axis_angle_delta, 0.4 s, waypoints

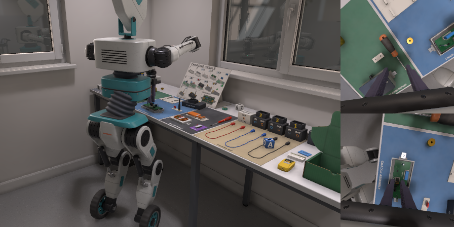R 290 -31 65, 0 0 -100, 92 -40 0, 19. L 433 174 97, 0 0 -100, -78 -62 0, 57. Base. Camera -1330 -955 614, 85 41 -32, 44 -90 2

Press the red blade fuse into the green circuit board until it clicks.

right position: 3.5 -5.0 4.0; rotation: 0.35 0.19 0.92 0.2; gripper: 2.7
left position: -0.1 0.0 0.1; rotation: 0.85 -0.52 0.08 0.4
